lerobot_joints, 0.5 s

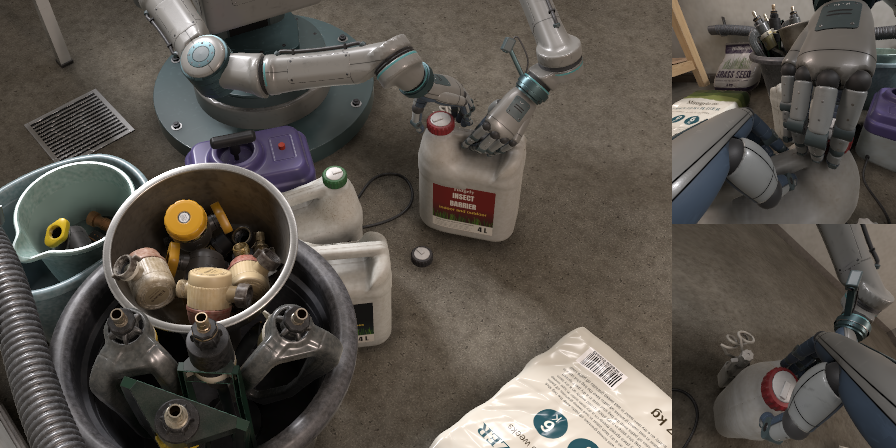R joints 78 -1 109 63 -67 -83 -10, 527 198 284, 0 -1 -100, -3 100 -1, 63, tips 15 9 122, 21 87 123, 4 87 123, -13 87 120, -28 88 105. L joints 98 56 62 68 1 -77 -27, 572 243 252, -36 -45 -81, -70 71 -8, 12, tips 10 -29 121, 18 -61 122, 2 -51 122, -12 -49 119, -28 -52 106. Torso joints 125. Camera 1561 -382 1410, -60 21 -77, 39 92 -5
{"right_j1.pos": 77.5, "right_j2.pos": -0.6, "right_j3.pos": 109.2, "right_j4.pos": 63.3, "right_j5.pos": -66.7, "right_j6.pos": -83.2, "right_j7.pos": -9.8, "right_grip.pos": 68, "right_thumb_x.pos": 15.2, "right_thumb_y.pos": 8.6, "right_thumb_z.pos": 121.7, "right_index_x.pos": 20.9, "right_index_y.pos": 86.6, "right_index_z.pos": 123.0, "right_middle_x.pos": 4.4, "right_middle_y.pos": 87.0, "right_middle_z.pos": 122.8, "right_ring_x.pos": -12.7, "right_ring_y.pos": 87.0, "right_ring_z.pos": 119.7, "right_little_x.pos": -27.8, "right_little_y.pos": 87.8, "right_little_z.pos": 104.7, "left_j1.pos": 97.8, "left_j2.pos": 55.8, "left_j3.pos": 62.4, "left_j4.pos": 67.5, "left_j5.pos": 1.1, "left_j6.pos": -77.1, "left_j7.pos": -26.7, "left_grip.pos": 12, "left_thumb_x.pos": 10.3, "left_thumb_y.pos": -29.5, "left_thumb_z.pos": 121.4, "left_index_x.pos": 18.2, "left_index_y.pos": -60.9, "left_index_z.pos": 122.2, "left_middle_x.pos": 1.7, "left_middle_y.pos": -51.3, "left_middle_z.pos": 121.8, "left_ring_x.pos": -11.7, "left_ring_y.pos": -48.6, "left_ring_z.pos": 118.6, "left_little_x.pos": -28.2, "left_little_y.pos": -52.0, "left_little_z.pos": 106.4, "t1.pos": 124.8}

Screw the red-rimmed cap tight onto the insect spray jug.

{"right_j1.pos": 81.3, "right_j2.pos": -15.5, "right_j3.pos": 115.2, "right_j4.pos": 34.2, "right_j5.pos": -49.3, "right_j6.pos": -105.7, "right_j7.pos": -39.7, "right_grip.pos": 68, "right_thumb_x.pos": 15.2, "right_thumb_y.pos": 8.5, "right_thumb_z.pos": 121.7, "right_index_x.pos": 20.9, "right_index_y.pos": 87.0, "right_index_z.pos": 123.1, "right_middle_x.pos": 4.4, "right_middle_y.pos": 87.0, "right_middle_z.pos": 122.9, "right_ring_x.pos": -12.7, "right_ring_y.pos": 87.7, "right_ring_z.pos": 119.0, "right_little_x.pos": -27.7, "right_little_y.pos": 88.4, "right_little_z.pos": 104.1, "left_j1.pos": 99.3, "left_j2.pos": 56.1, "left_j3.pos": 62.2, "left_j4.pos": 67.9, "left_j5.pos": 0.5, "left_j6.pos": -77.5, "left_j7.pos": -25.4, "left_grip.pos": 0, "left_thumb_x.pos": 20.7, "left_thumb_y.pos": -70.9, "left_thumb_z.pos": 97.8, "left_index_x.pos": 19.2, "left_index_y.pos": -36.1, "left_index_z.pos": 112.1, "left_middle_x.pos": 4.7, "left_middle_y.pos": -40.7, "left_middle_z.pos": 115.8, "left_ring_x.pos": -11.2, "left_ring_y.pos": -45.1, "left_ring_z.pos": 117.0, "left_little_x.pos": -27.4, "left_little_y.pos": -50.9, "left_little_z.pos": 106.1, "t1.pos": 125.4}
